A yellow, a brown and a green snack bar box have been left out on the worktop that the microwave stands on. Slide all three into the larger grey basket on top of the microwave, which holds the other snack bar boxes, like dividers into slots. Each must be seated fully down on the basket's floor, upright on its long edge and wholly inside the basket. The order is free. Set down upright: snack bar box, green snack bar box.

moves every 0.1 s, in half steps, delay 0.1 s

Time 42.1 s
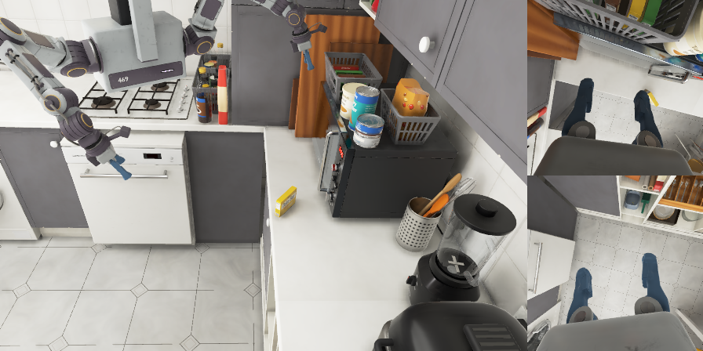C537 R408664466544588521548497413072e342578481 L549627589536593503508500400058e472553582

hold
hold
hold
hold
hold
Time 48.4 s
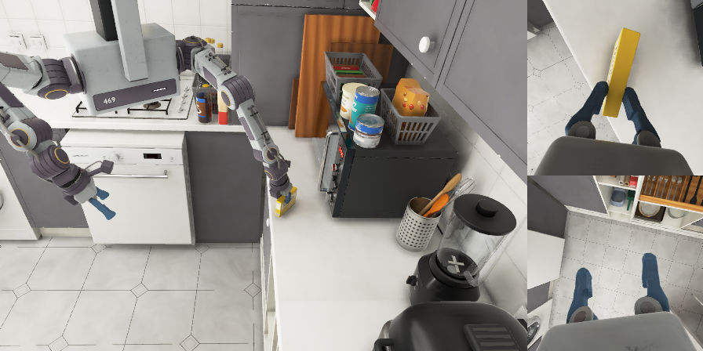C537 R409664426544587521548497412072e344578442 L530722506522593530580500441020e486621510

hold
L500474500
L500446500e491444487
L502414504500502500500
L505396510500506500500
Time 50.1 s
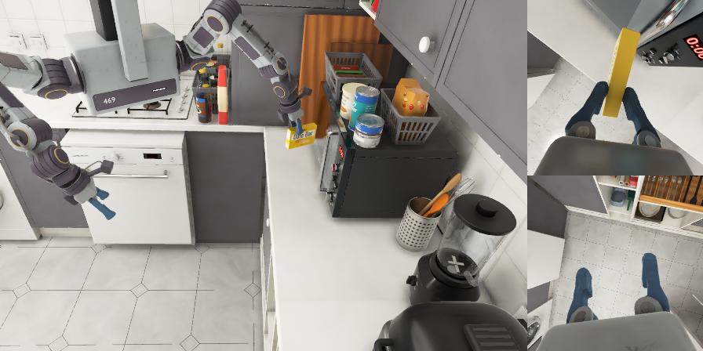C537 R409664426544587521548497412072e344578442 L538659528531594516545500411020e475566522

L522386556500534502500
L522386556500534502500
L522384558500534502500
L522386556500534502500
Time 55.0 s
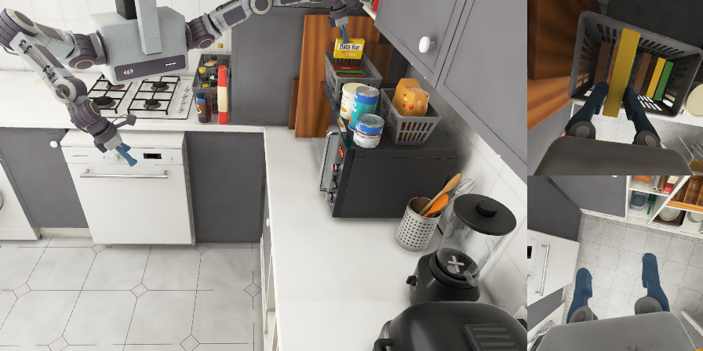C537 R407664482544587521548497412072e342578498 L587613619536593501503500400020e502578619

L516586496
L512582497
L507574493
L503562492
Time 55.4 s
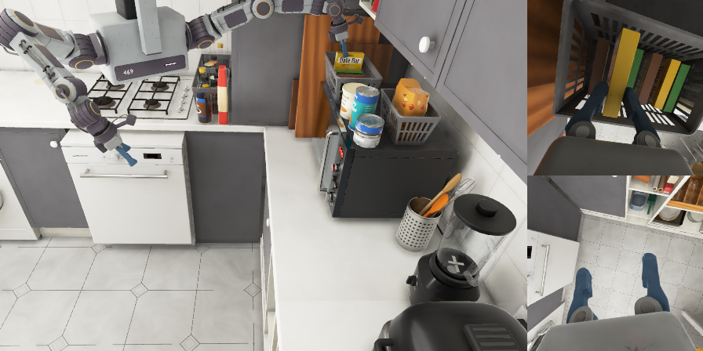C537 R407664482544588521548497412072e342578498 L589627619536593501503500400020e504582618

L501552488
L500532480
L501516472
L501504470
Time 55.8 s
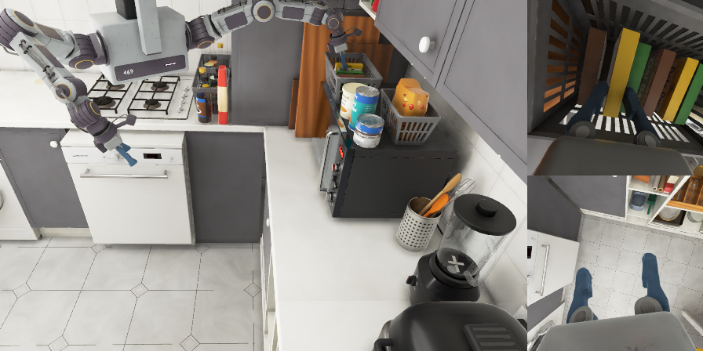C537 R407664482544588521548497412072e342578498 L590637617536593501503500400020e505583616

L501500474
hold
hold
L499498514
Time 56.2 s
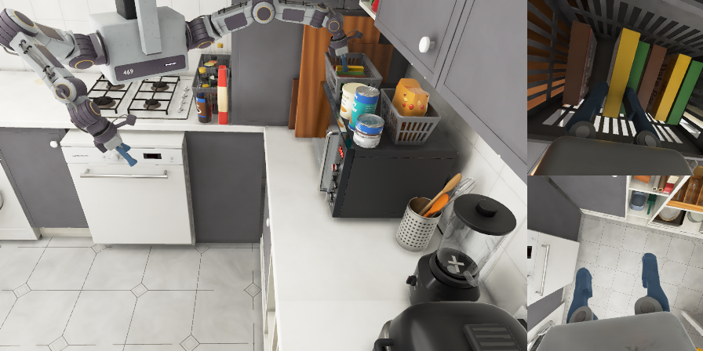C537 R407664482544588521548497412072e342578498 L590637612536593501503500400020e505584614

L499500528
L499502530
L500504522
L501512512
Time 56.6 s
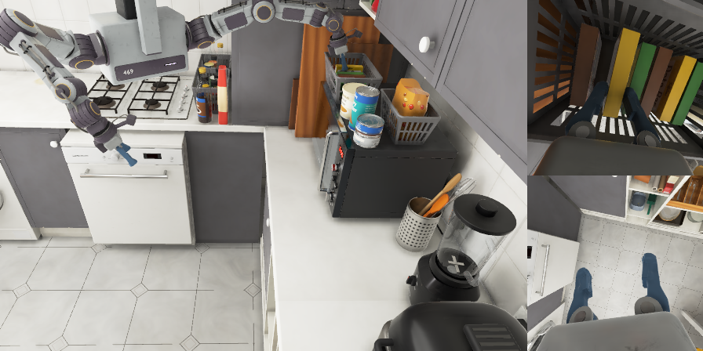C537 R407664482544587521548497412072e342578498 L590637616536593501503500400020e505584615

L500522504
L500528500
L500526500
L500516500
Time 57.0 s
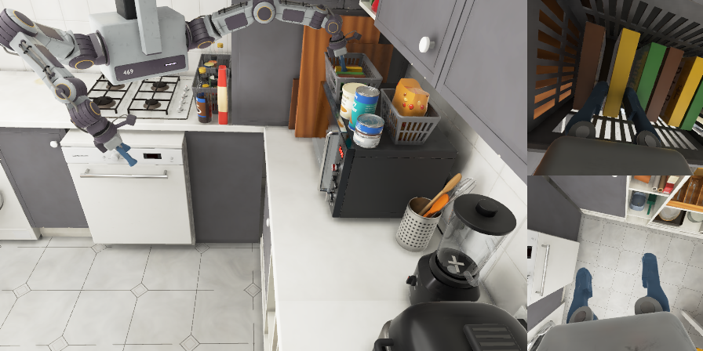C537 R407664482544587521548497412072e342578498 L590640617536593501503500400020e505585616

hold
L498506500500498500500
hold
hold
L498508500500500500510
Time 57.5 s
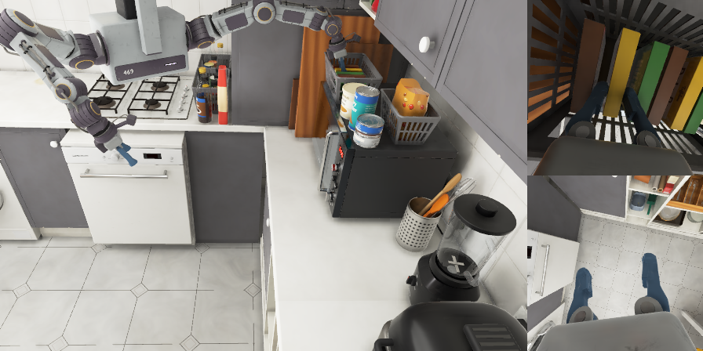C537 R407664482544587521548497412072e342578498 L590642617537593501503500400020e505585616

L498506500500500500509
hold
hold
hold
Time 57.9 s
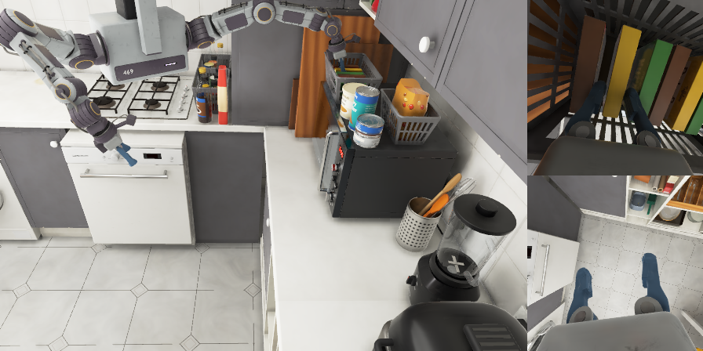C537 R407664482544588521548497412072e342578498 L589643617537593501504500400029e505585616

hold
L500500500
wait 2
L500472500
L494444499
L480422498
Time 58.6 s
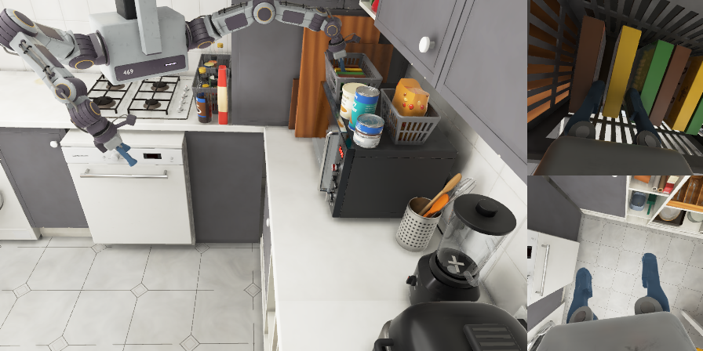C537 R407664482544587521548497412072e342578498 L589642617537593501504500400029e505584616

L459420496500502500540
L431432489500504502540
L407450479500506504540
L388476469500508504540e415410452
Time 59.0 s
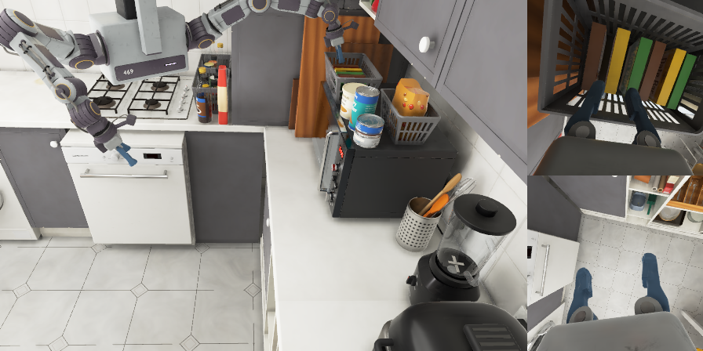C537 R407664482544587521548497412072e342578498 L584628616537593500502499400030e499573614

L382496461501508506536e412426446
L385508459501510506500
L396510460501510506500
L416510468501508506500
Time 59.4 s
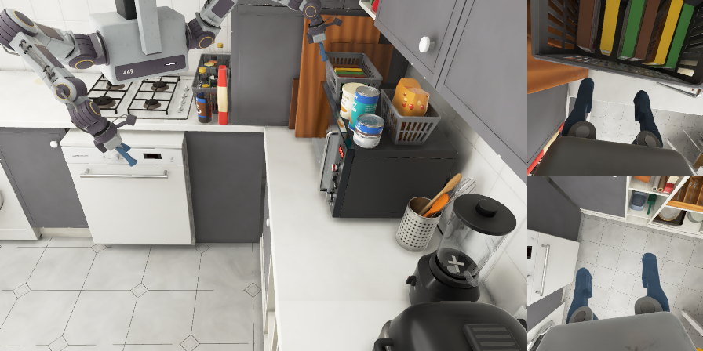C537 R407664482544588521548497412072e342578498 L564626609536593499497500400062e484558606

L437508476501506506500
L462506486
hold
hold
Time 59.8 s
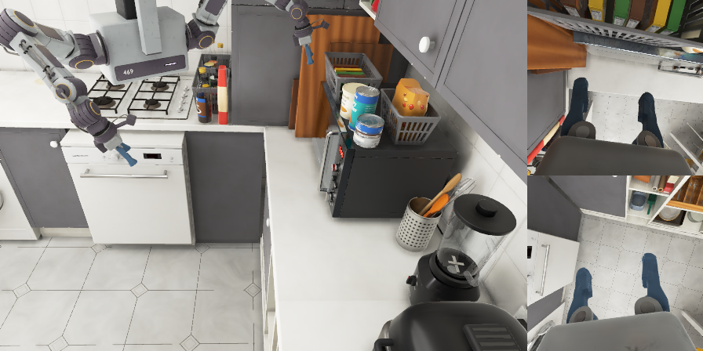C537 R407664482544588521548497412072e342578498 L552627605534594498493500400072e475554601

hold
L500500500500500500500
hold
hold
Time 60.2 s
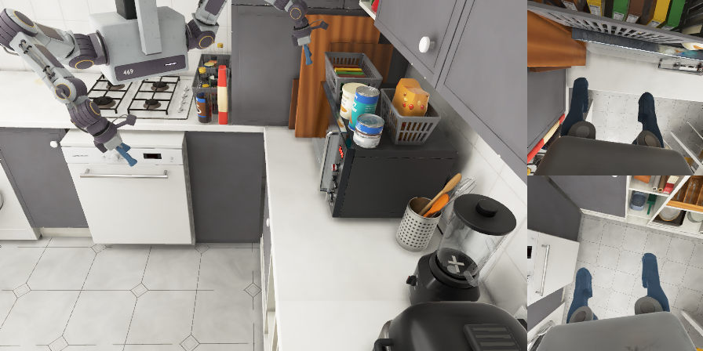C537 R407664482544587521548497412072e342578498 L552627604533594497493500400072e475554601

hold
hold
hold
hold
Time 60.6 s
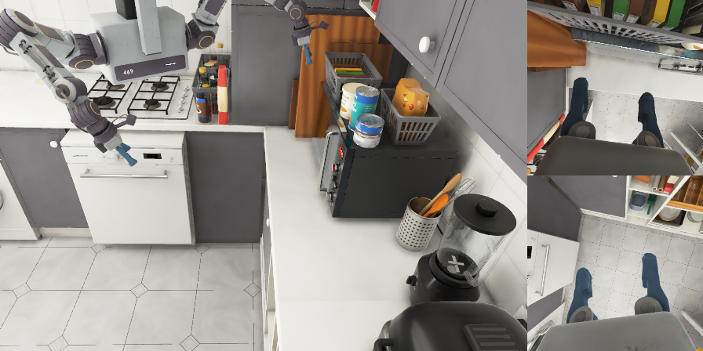C537 R407664482544587521548497412072e342578498 L552627604533594498493500400072e475554601

done
